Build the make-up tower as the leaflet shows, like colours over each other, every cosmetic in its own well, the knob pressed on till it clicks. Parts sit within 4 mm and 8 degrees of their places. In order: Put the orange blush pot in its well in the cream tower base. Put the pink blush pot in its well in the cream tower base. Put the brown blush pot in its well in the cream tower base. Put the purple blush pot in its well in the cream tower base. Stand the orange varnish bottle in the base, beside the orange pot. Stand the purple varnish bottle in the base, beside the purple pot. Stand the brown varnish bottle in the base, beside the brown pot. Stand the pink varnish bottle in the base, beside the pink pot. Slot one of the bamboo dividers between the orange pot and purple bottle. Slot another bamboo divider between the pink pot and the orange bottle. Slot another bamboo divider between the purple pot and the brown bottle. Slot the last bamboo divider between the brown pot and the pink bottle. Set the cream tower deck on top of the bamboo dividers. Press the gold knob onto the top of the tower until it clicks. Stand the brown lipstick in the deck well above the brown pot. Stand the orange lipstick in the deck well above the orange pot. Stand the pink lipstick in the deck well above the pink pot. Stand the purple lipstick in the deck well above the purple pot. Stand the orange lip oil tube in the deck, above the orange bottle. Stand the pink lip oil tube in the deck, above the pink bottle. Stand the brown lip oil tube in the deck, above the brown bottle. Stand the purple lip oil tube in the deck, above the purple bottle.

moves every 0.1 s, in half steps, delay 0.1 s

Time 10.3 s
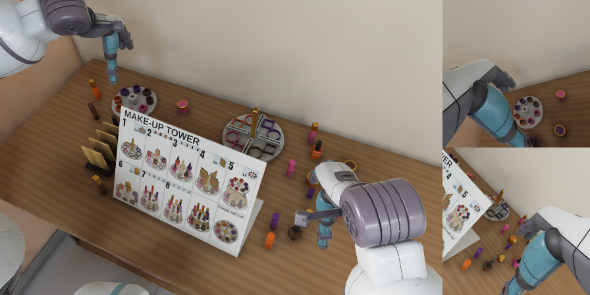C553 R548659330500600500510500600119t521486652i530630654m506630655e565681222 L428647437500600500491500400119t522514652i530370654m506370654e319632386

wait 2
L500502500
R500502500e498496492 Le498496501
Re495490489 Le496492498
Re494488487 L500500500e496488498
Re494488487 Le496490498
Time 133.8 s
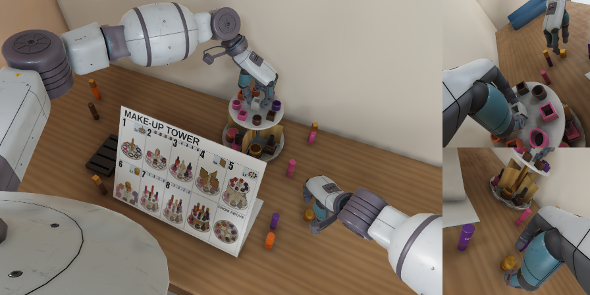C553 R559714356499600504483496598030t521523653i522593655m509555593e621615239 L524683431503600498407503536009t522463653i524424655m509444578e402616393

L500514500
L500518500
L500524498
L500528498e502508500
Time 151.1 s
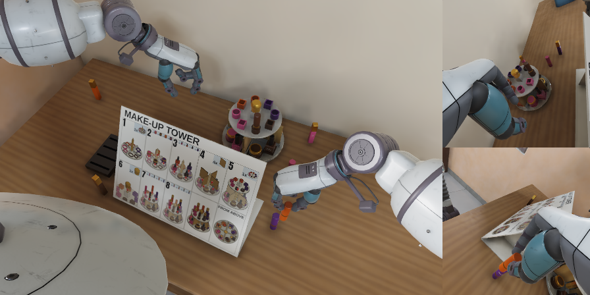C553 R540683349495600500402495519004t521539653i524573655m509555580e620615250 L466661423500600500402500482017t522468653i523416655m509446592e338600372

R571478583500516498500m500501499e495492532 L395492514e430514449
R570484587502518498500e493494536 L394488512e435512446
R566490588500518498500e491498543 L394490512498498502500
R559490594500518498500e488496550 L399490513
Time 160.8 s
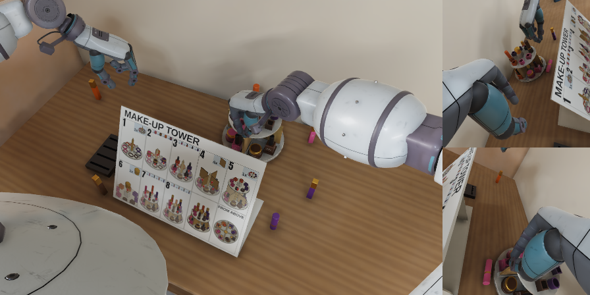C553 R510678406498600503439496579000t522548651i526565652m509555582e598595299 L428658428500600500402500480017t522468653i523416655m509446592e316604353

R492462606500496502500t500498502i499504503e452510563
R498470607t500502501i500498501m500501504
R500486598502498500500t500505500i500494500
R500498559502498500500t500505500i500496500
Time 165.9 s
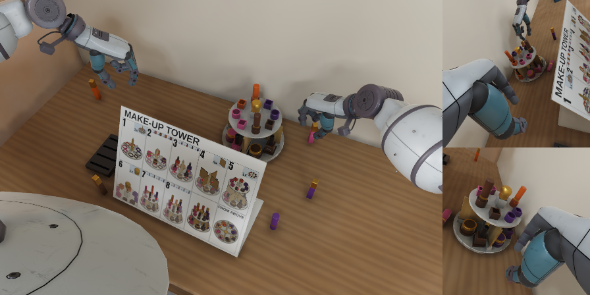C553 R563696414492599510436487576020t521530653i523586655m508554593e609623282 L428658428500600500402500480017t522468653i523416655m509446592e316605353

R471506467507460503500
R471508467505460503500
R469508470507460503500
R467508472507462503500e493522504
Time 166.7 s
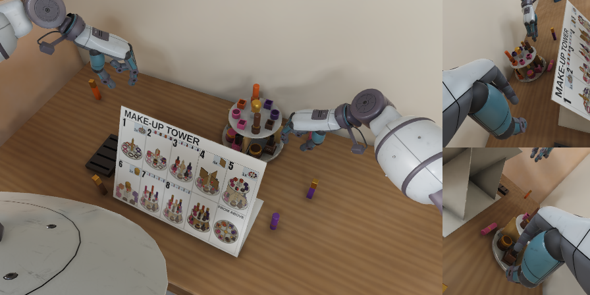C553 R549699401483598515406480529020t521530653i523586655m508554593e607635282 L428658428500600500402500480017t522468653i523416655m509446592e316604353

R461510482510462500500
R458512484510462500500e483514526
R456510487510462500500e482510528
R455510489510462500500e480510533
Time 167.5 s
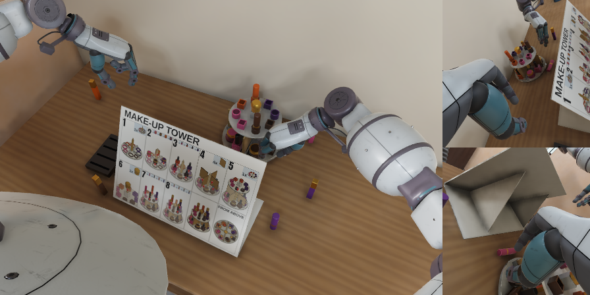C553 R532703397475595519406481473020t521530653i523586655m508554593e599640293 L428658428500600500402500480017t522468653i523416655m509446592e316604353

R449514499512462498500e471510539
R451514498514464497500e471508537
R451516500514464497500e471508535
R451522500514466497500e470510533
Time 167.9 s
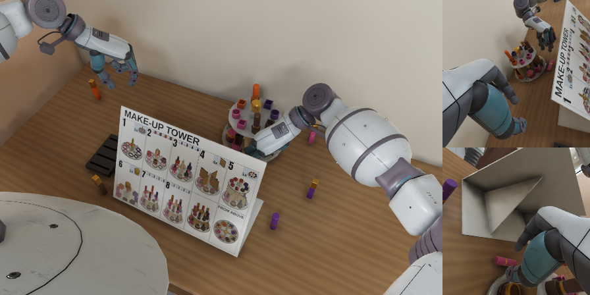C553 R521706396471593521416486448020t521530653i523586655m508554593e593642301 L428658428500600500402500480017t522468653i523416655m509446592e316604353

R455532499514468497500e472514531
R469534500510478498500e477514519
R487536499504490499500e486516509
R498526498
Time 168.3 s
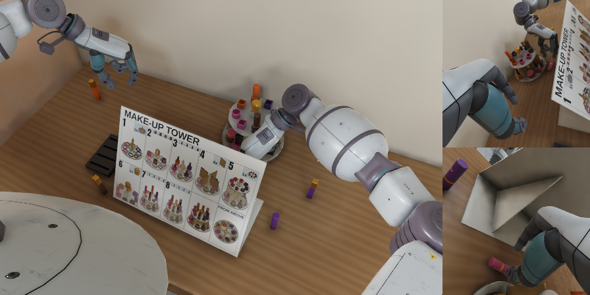C553 R513713397468592523427492432020t521530653i523586655m508554593e589646305 L428658428500600500402500480017t522468653i523416655m509446592e316604353

hold
hold
hold
R502514500
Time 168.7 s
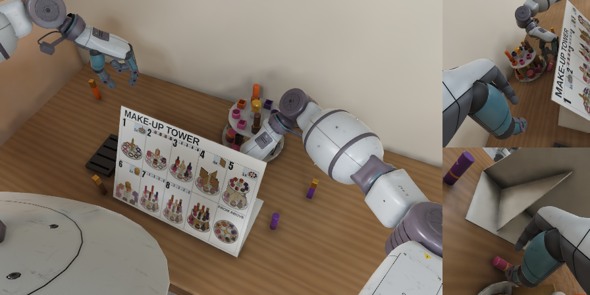C553 R513715396468592523427492432020t521530653i523586655m508554593e588646305 L428658428500600500402500480017t522468653i523416655m509446592e316604353

R504526501
R504534501
R502528502t500502500i500499500
R500526500t500506500i500496500
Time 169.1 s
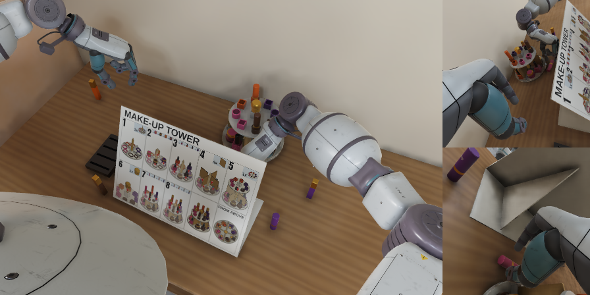C553 R514720397468592523427492432020t521530653i523586655m508554593e587649305 L428658428500600500402500480017t522468653i523416655m509446592e316604353

R500522500e496504501
R500514500t500505500i500495500
Rt500504500i501495500
Rt500504500i501495500
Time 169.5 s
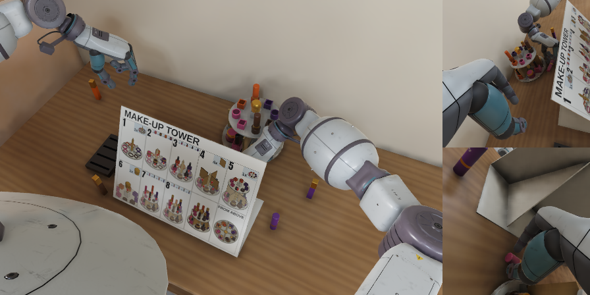C553 R514723397468592523427492432011t521536653i523582655m508554593e587650305 L428658428500600500402500480017t522468653i523416655m509446592e316604353

Rt500505500i500495500
Rt500505500i500496500
Rt500505500i500495500
Rt501503499i501497499
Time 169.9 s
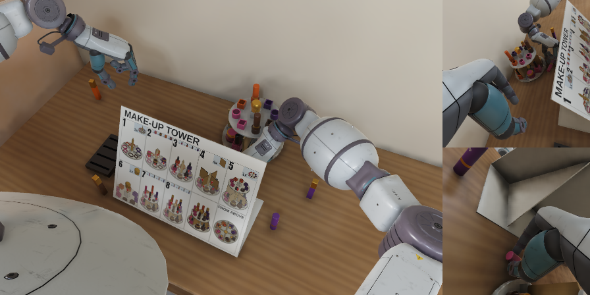C553 R514723397468592523427492432004t521541654i523577655m508554593e587650305 L428658428500600500402500480017t522468653i523416655m509446592e316604353

Rt501509497i502490497m500500497
Rt502515494i503484494m500499496
R500496500t502517494i503483494
R500480500i503483494m500500496
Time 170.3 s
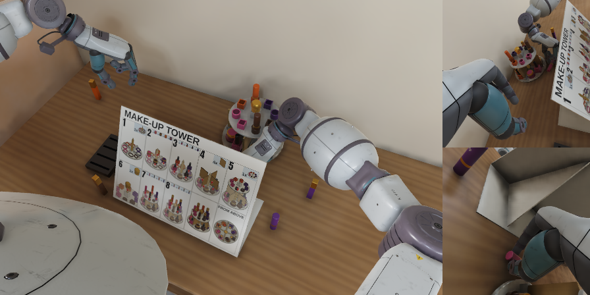C553 R514723397468592523427492432002t522542653i524575655m508554589e587650305 L428658428500600500402500480017t522468653i523416655m509446592e316604353

R500458500500502500500m500500496
R502428500t502517495m500500496e520466496
R507408496498506500500m500500496e525454493
R517394492494512499500e533446483
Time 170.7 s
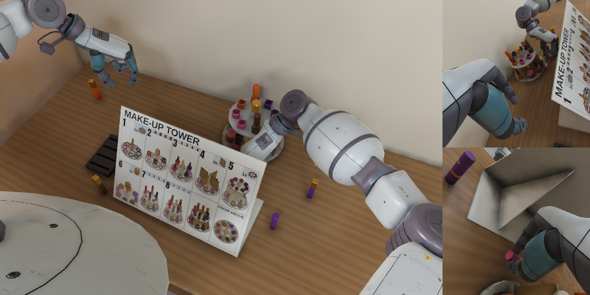C553 R515708396469592523425492434002t522542653i525575655m509554584e590644304 L428658428500600500402500480017t522468653i523416655m509446592e316604353

R525396484491520498500m500500496e539448471
R534418478489528498500e543458460
R540442475489534498500m500501497
R542470475489536498500
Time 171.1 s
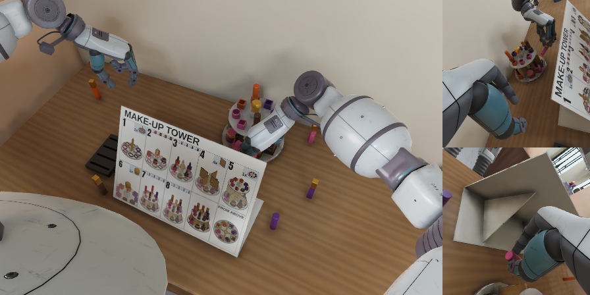C553 R521693392475594523415490449002t522542653i525575655m509554580e599635296 L428658428500600500402500480017t522468653i523416655m509446592e316604353

R542486475489536498500
R542498475489536498500m500501499e537484445
R544502474491538496500
R544502474491538496500
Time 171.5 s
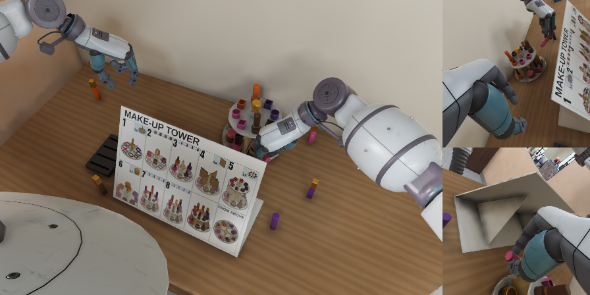C553 R531692387485597521403490477003t522542653i525575655m509556579e606631285 L428658428500600500402500480017t522468653i523416655m509446592e316605353

R543500472493538497500
R543502472493538497500
R543502472495538495500
R542500475497536495500e526476439
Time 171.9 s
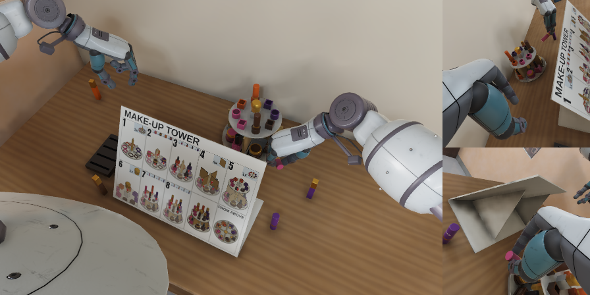C553 R540693381494598520400492505003t522542653i525575655m509556579e612629273 L428658428500600500402500480017t522468653i523416655m509446592e316605353

R542502475497536497500e524474440
R541502473497538497500
R543504472497538497500
R544502474499538494500
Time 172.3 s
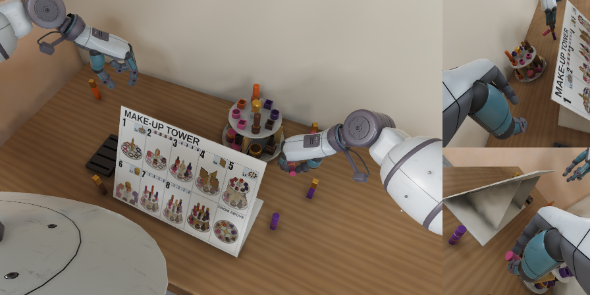C553 R548693376500598519404495528003t522542653i525575655m509556579e617624260 L428658428500600500402500480017t522468653i523416655m509446592e316604353

R544502474501538494500
R541502473501538494500
R541502473501538494500t503516495e513478444
R541502473503538495500e509478447
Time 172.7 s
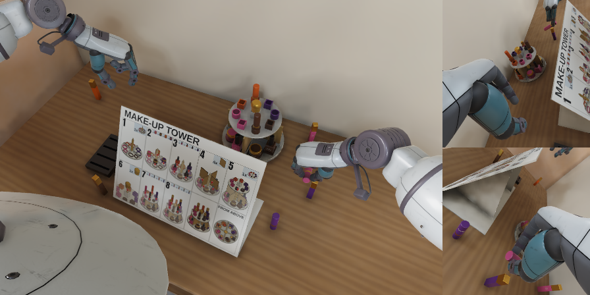C553 R557694371510598517415499553003t522542653i525575655m509556579e620620249 L428658428500600500402500480017t522468653i523416655m509446592e316604353

R542502475503538495500
R542502475505538493500
R541504473505538493500
R541504473505538493500
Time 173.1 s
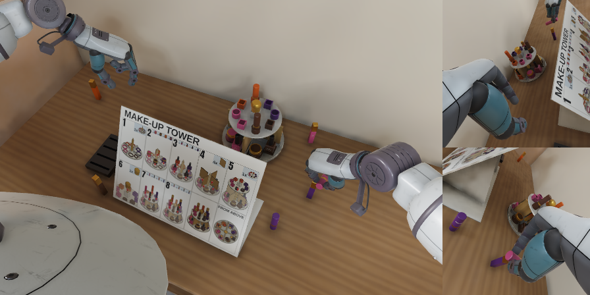C553 R567694365519597516435500576003t522542653i525575655m509556579e621618238 L428658428500600500402500480017t522468653i523416655m509446592e316604353

R541502473507536494500
R541504473507536492500
R543506472509538492500
R542510475509538492500
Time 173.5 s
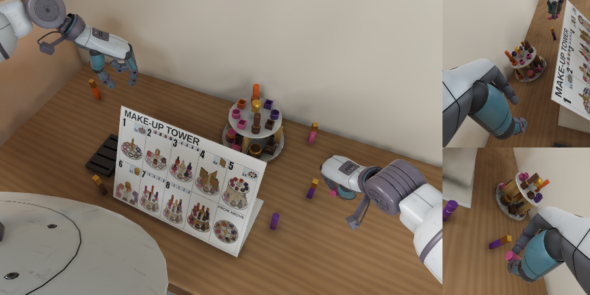C553 R576695360527595515457498590003t522542653i525575655m509556579e621619229 L428658428500600500402500480017t522468653i523416655m509446592e316604353

R542522475509536492500
R542542475510536492500e498516472
R538566476510534492500e497524484
R529586482509524494500
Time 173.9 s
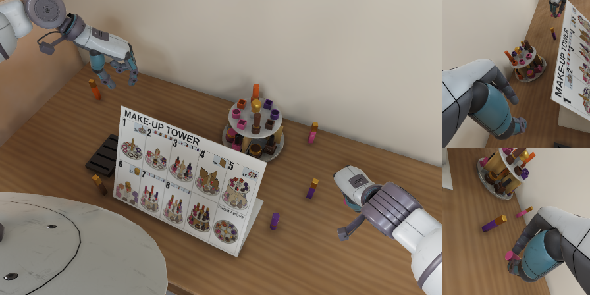C553 R584703355534593514477494597003t522542653i525575655m509556579e621623223 L428658428500600500402500480017t522468653i523416655m509446592e316604353

R518592490505514497500
R507580494502506498500
R502554498
R500528500
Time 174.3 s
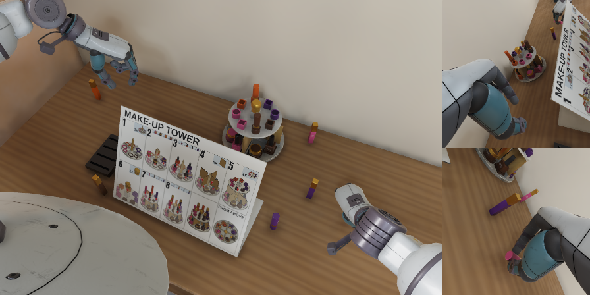C553 R586719354536592513484492598003t522542653i525575655m509556579e620629224 L428658428500600500402500480017t522468653i523416655m509446592e316604353

R500510500
Rt504517495
hold
R500502500
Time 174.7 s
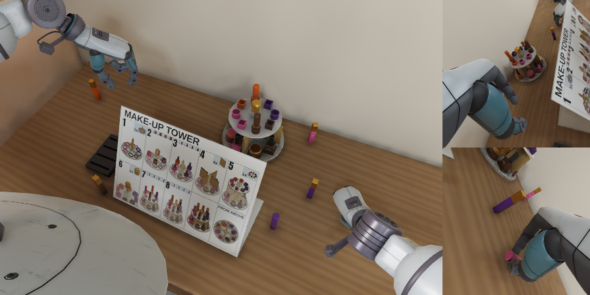C553 R586719354537592514483492598003t523542653i525575655m509556579e620630224 L428658428500600500402500480017t522468653i523416655m509446592e316604353

R500508500
R500516500500500502500
R500518500
R500514500
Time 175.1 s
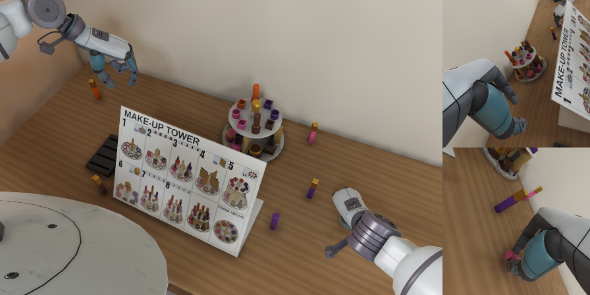C553 R586722354536592514483492598003t524542653i525575655m509556579e620631225 L428658428500600500402500480017t522468653i523416655m509446592e316604353

R500510500
R500510500
hold
hold
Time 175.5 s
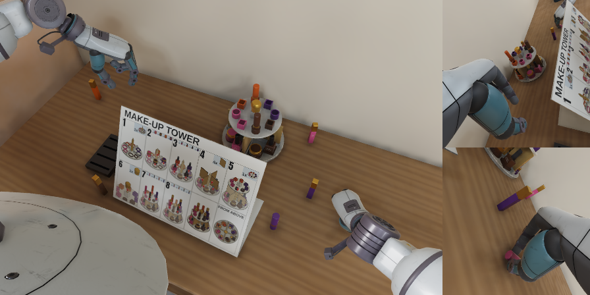C553 R586724354536592514484492598003t524542653i525575655m509556579e620632225 L428658428500600500402500480017t522468653i523416655m509446592e316604353

hold
Rt501508498i501491498
R500498500t499500500i500499500
Rt500499500i500501500
hold
Rt501500500i500501500
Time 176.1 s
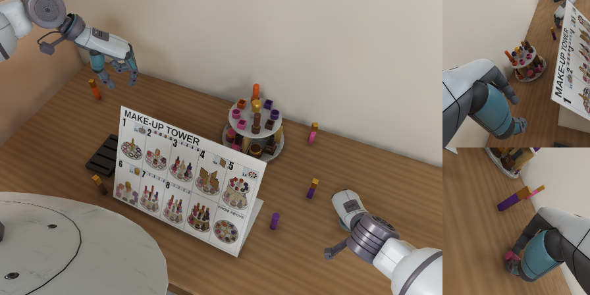C553 R586723354536592514483492598006t523540653i525577655m509556579e620632225 L428658428500600500402500480017t522468653i523416655m509446592e316604353

Rt500499500
Rt500495500i499505500m500500501
R500498500t499492500i498508500m500499506
R502482500499500504500i498507500m500498509e502484500
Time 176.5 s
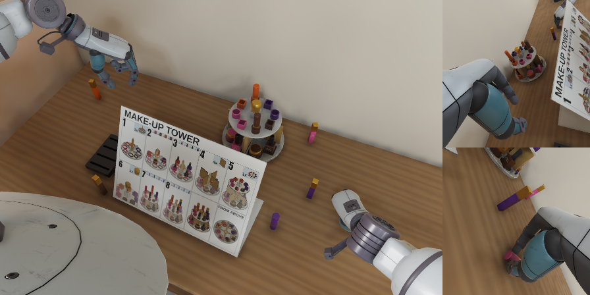C553 R586723354536592514483492598012t523536653i524581655m509555581e620632225 L428658428500600500402500480017t522468653i523416655m509446592e316604353

R504466501498500509500t499496500i499503500m500498509
R511460504494500520500t499498500m500498505
R515468503492500528500m500500503
R519474504491500535500t499497500i499502500m500500503
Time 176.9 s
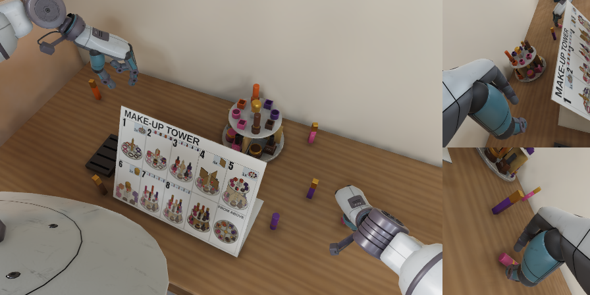C553 R588717354525596510484493599017t522532653i523585655m509553589e621626223 L428658428500600500402500480017t522468653i523416655m509446592e316604353

R519484504492500539500
R520490506492500539500m500501502
R522494506490500539500m500501502
R520496506490500539500t500499500
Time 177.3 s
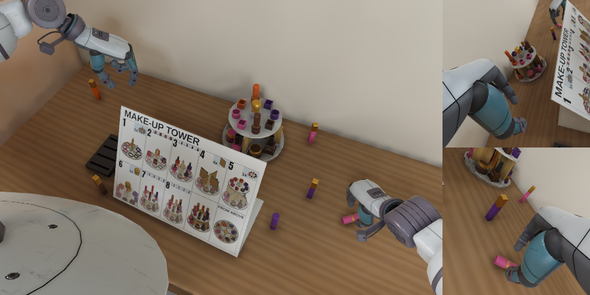C553 R590714355499600504485496599020t522529653i522587655m509554592e621623222 L428658428500600500402500480017t522468653i523416655m509446592e316604353

R520498506491500537500
R519500504491502537500
R519498504492502539500
R519498504490500539500e499516523
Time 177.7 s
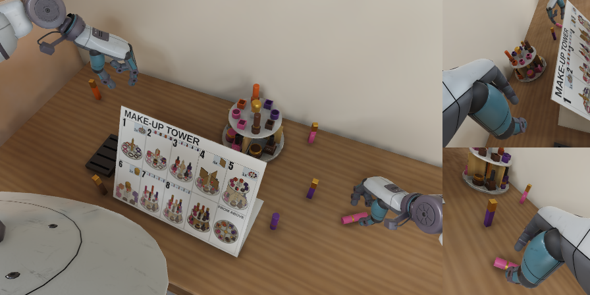C553 R593714355473596498487498599021t522529653i522587655m509554593e621624224 L428658428500600500402500480017t522468653i523416655m509446592e316604353

R518500506490500539500e499516523
R518500506491500537500
R517504504491500537500
R517500504492500539500
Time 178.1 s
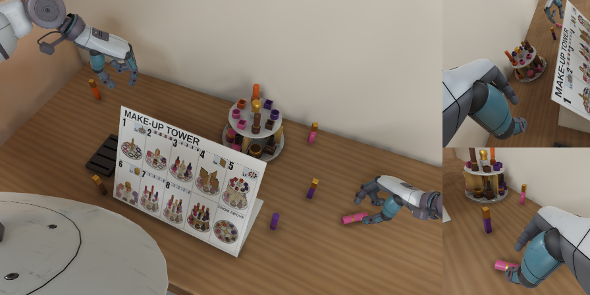C553 R595713356452588493486500599021t522529653i522587655m509554593e620628229 L428658428500600500402500480017t522468653i523416655m509446592e316604353

R517502504490500539500
R515504505489500537500
R515506505491500537500
R515510503491500535500e487550535
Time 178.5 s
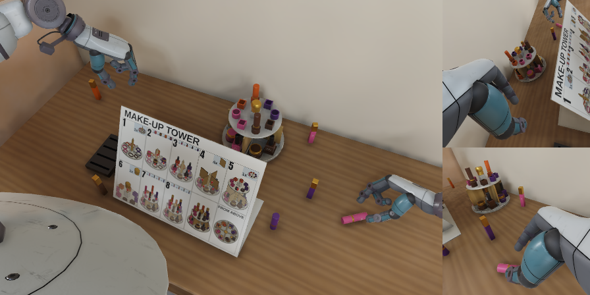C553 R598713357429569487486503599021t522529653i522587655m509554593e619635236 L428658428500600500402500480017t522468653i523416655m509446592e316604353

R515512503493500532500e485558534
R511518502493500524500e485552528
R504522501495500515500e488538521
R500514500
